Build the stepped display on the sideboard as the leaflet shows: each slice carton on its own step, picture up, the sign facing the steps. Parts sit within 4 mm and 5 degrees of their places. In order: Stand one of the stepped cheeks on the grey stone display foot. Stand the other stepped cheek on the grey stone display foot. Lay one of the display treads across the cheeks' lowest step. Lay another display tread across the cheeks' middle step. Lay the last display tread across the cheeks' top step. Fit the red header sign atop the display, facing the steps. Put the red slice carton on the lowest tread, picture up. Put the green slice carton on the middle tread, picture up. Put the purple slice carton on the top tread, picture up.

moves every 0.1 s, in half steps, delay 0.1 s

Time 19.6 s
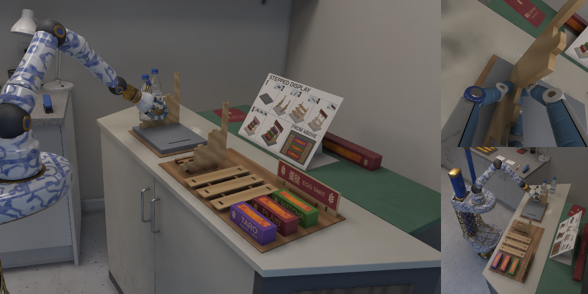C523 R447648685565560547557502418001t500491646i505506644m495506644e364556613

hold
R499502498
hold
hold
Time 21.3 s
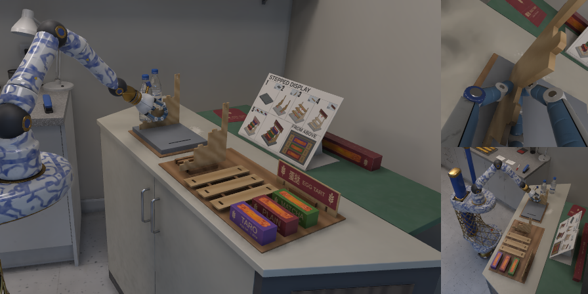C523 R447649685565560547557502418003t500489646i506507644m495507644e365556613

Rt500499499m496500500
Rt500498499i504501500m496501500
Rt500490500i510504502m490504502
Rt500487500i511505502m486505502
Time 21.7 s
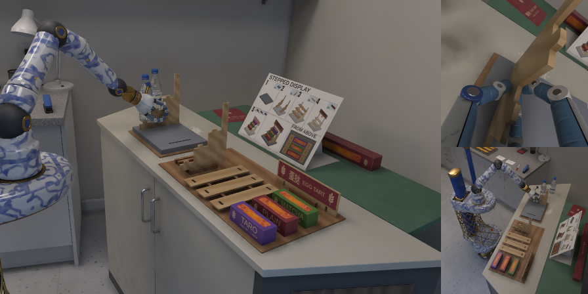C523 R447649685565560547557502418010t500487646i511508644m490508644e365556613

Rt500491500i509503502m490504502
Rm495501501
hold
hold
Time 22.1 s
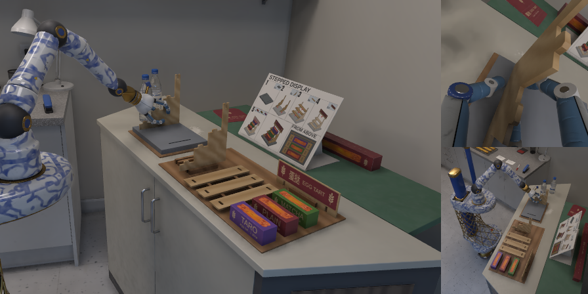C523 R447649685565560547557502418032t500476646i521512646m479512646e365556613

hold
R501500498i499500500m501500500
hold
R502500499
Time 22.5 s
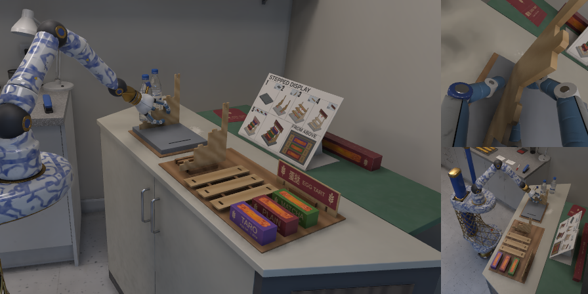C523 R447649685565560547557502418033t500476646i521512646m479512646e365556613

hold
hold
hold
hold
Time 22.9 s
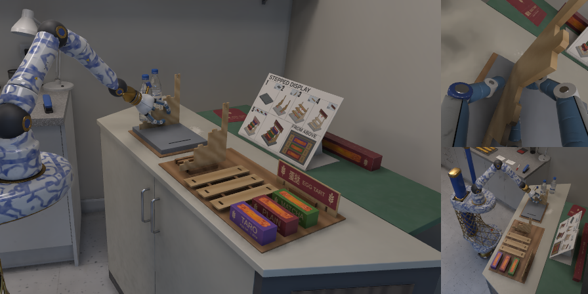C523 R447649685565560547557502418032t500476646i521512646m479512646e365556613

hold
R501500498
hold
R501498498
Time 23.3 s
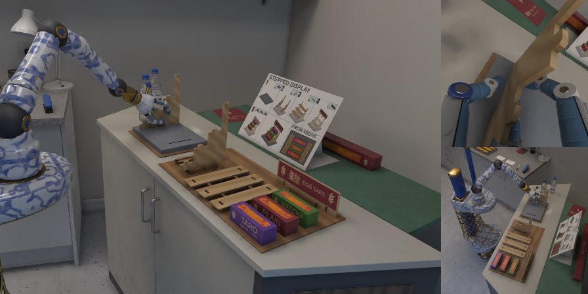C523 R447649685565560547557502418032t500476646i521512646m479512646e365556613

hold
hold
R498498499t500499500i502501500m499501500
R491486495t500497500i503502500m497502500
R483468488
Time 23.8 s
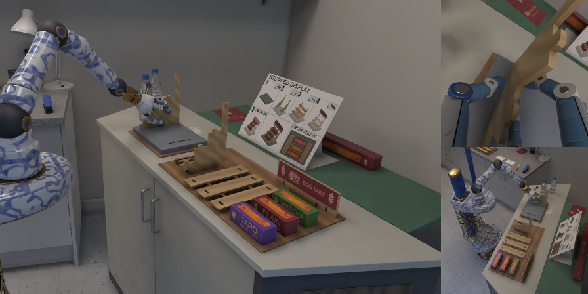C523 R447649685565560547557502418032t500476646i521512646m479512646e365556613

R472450481
R466442473
R481448461
R500460444
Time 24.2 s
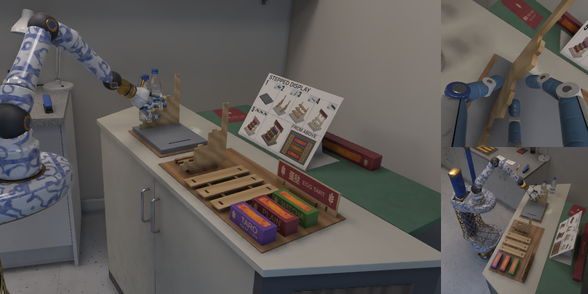C523 R442640681565559547557502418038t500473646i523513646m476514646e358549607

R521468425500500500500
R531470413502500499500
R537470405504498499500
R540472401504498499500
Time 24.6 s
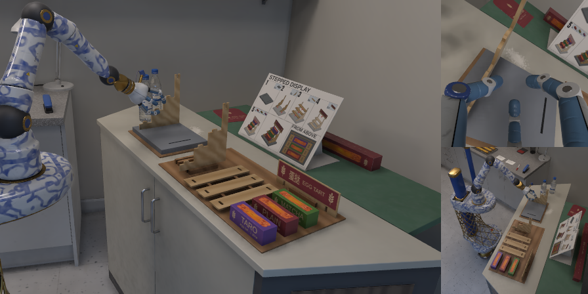C523 R445632667565559548557503418038t500473646i523513646m476514646e363540594

R542472402505498497500
R542472404
R542474402502500499500
R543478400
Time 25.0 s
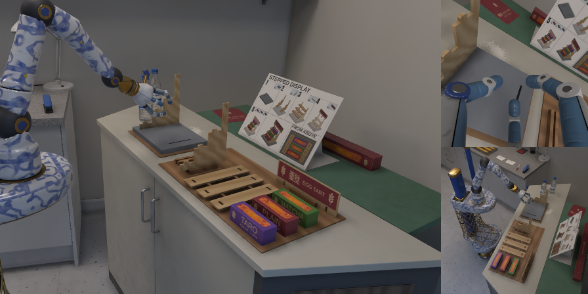C523 R453627646565556550559504419038t500473646i523513646m476514646e370533576

R547484401
R551492402
R554498404498500501500
R554500404495502503500
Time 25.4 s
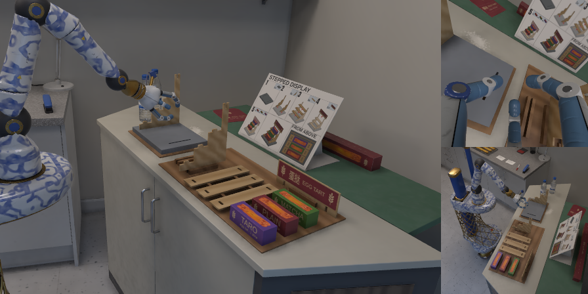C523 R463623626566556551558505419038t500473646i523513646m476514646e372531564

R554500404493502502500
R556502404493502502500
R558504405495502503500
R557508409495502503500
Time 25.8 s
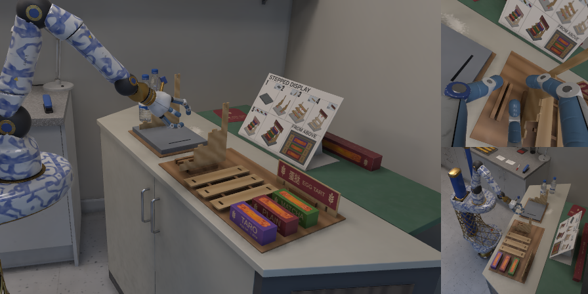C523 R475623606566558548557503418038t500473646i524513646m476514646e377532557

R555512421
R553520435e545518491
R543530467498500499500e546520501
R533538502e544522507
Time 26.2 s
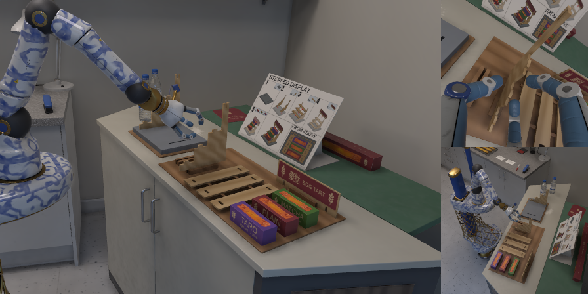C523 R487626589565560546556502417038t500473646i523513646m476514646e385535552

R524536516
R519532514
R510518507
R503506503
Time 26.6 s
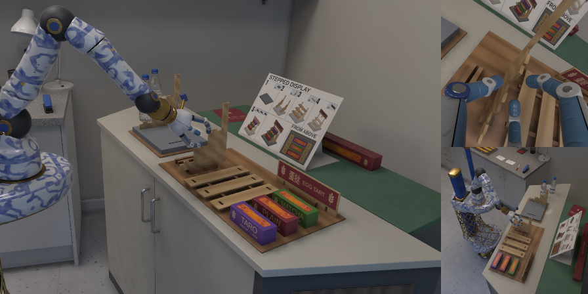C523 R493634591565560546556502417038t500473646i523513646m476514646e393539553

hold
hold
R507512504
R514526508500502500500
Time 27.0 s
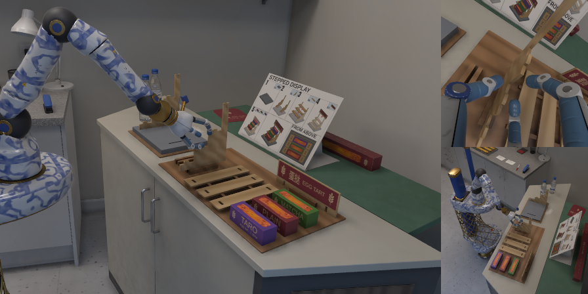C523 R493634591565560546556502417038t500473646i523513646m476514646e394539554

R517536512
R515540511
R512540508
R510538507
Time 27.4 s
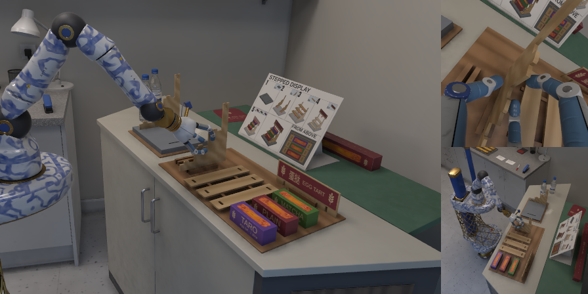C523 R496641593566561545556502417038t500473646i523513646m476514646e400543556

R508536507
R507532504
R504518501
R502506501
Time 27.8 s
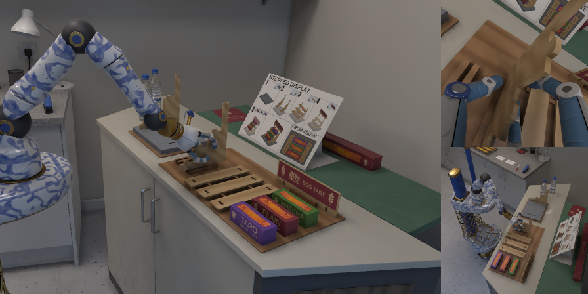C523 R498649595566561545556502417038t500473646i523513646m476514646e406548558

hold
hold
Rt500502500i498499500m502499500
Rt500504500i496498500m504498500
hold
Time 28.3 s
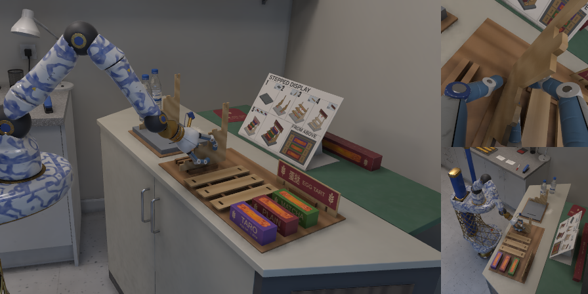C523 R498650595566560545556501417038t500473646i523513646m476514646e406548558

Rt500504500i496498500m504498500
Rt500504500i496498500m504498500
Rt500504500m504498500
Rt500504500i496498500m504498500
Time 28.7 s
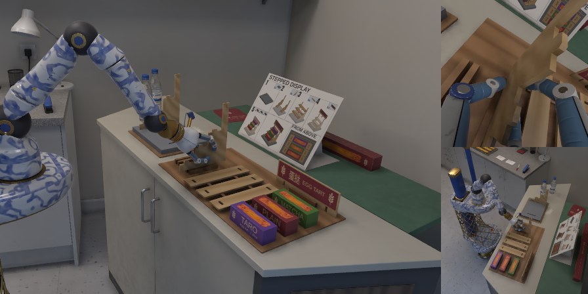C523 R498650595566560545556501417028t500478646i519511646m481511646e406548558

Rt500504500i496498500m504498500
Rt500504500i496498500m504497500
Rt500504500i496498500m504497500
Rt500504500i496498500m504497500
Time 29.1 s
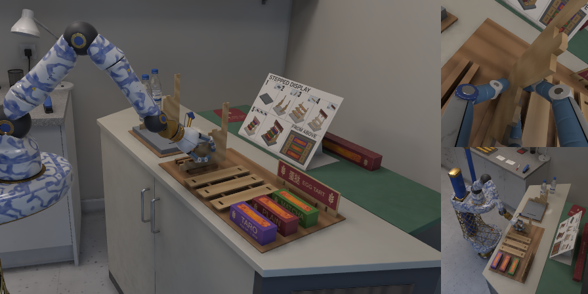C523 R498650595566560545556501417018t500483646i515509646m485509646e406548558

Rt500504500i496497500m504498500
Rt500504500i496497500m504498500
Rt500499500i496497500m505497500
Ri501500500m505497500
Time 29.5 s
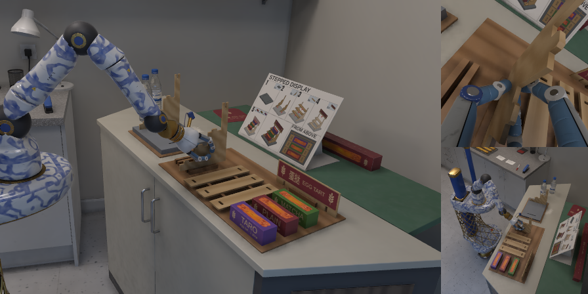C523 R498650595566560545556501417010t500487647i511507647m489507647e406548558

Rm505496500
Rt500501500i499499500m502498499
Rt500513494i484491491m514491490
Rt500524487i471484479m526484477
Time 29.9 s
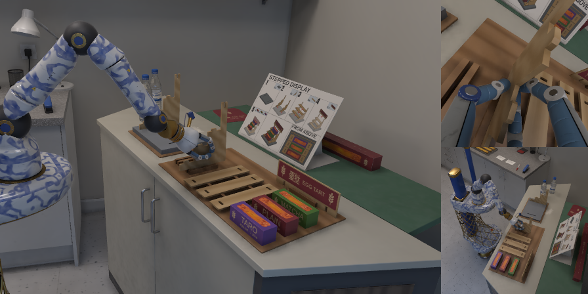C523 R498650595566560545556501417008t500485647i511506647m493505648e406548558

Rt500530480i466480468m532480467
Rt500528481
Rt500528481
hold
